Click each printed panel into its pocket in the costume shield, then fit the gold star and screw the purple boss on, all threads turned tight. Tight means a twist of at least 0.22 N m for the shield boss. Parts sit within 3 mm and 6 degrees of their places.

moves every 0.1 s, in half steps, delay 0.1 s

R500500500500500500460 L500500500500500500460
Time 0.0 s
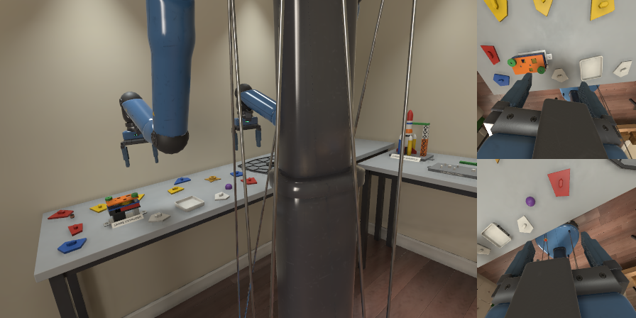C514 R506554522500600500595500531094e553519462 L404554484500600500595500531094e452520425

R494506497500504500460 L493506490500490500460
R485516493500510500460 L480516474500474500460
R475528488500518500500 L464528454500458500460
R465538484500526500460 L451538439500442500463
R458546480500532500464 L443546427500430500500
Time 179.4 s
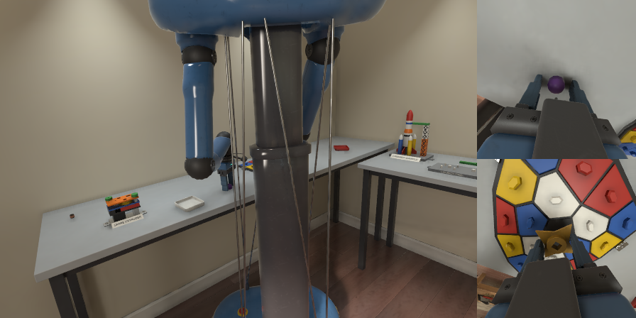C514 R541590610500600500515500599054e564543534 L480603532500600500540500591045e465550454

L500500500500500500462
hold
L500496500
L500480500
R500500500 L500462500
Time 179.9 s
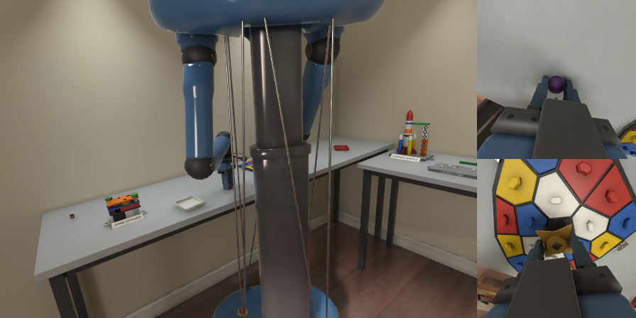C514 R541590610500600500515500599054e564543534 L480603532500600500540500591033e465550454

R503502500 L500452500
R507504501 L500450500
R507508501 L500460500
R503510500 L500476500
R500508500 L500490500
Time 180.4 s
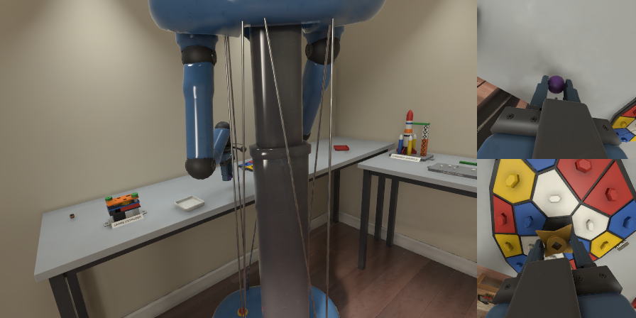C514 R542592610500600500515500599054e565544534 L480591532500600500540500591033e465551456

L500496500
hold
hold
hold
R500504500
R500508500
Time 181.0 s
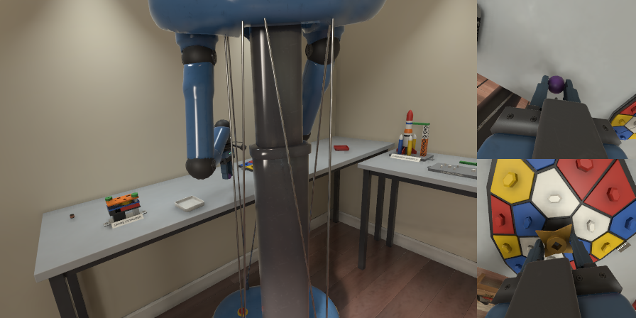C514 R542593610500600500515500599054e565544534 L480590532500600500540500591033e465551456

R500510500500502500500
R500512500
R501510499
R501508499
R500508500
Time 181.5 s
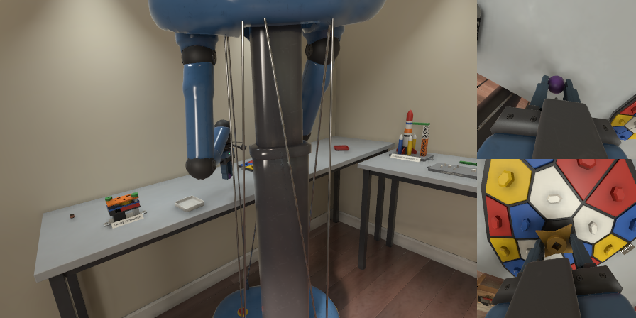C514 R542596610500600500516500599054e565544533 L480590532500600500540500591033e465551456

R500510500
R500510500
R500510500
R500510500
R500510500
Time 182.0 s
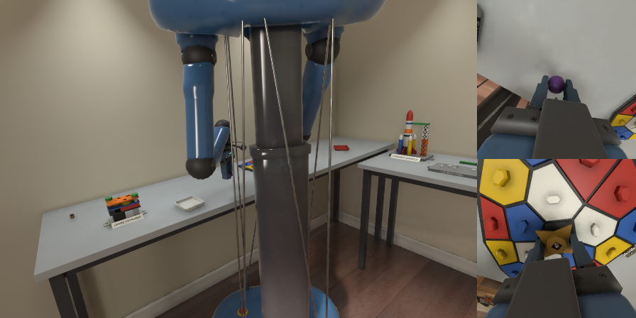C514 R542599610500600500516500599054e565544533 L480590532500600500540500591033e465551456

R500508500
R500506500
hold
hold
R500500500500500500512
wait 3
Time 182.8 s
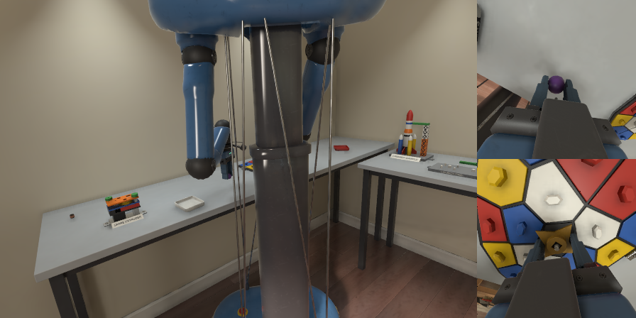C514 R542600610500600500516500599054e565544533 L480590532500600500540500591033e465551456

hold
hold
R501496499
R500472500
R501448499 L503500503
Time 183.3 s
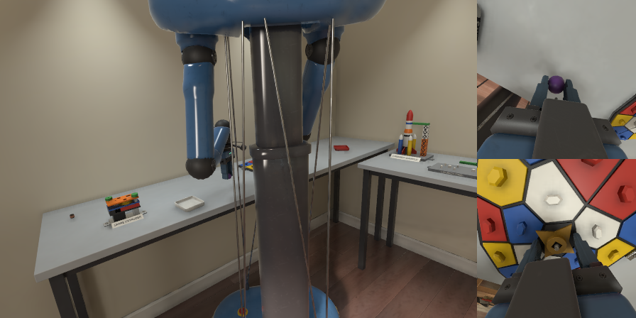C514 R542599610500600500516500599066e565544533 L480590532500600500540500591033e465551456

R516452499 L515500519500492500500
R534470498 L531500537500482500500
R554488498 L549498561500472500500
R568498501 L563498579500466500500
R578500499 L574500590500460500500
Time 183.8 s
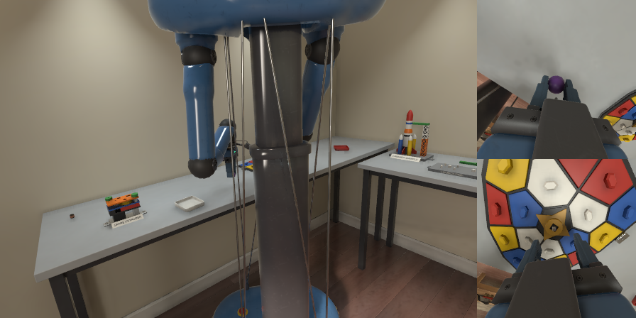C514 R551590609500600500516500599066e569545532 L488590543500600500525500597033e467554472

R583500497 L577500596500456500500
R585500495 L578498597501456499500
R583500497 L578498597501456499500
R583498497 L578498597501456499500
R583498497 L578498597501456499500
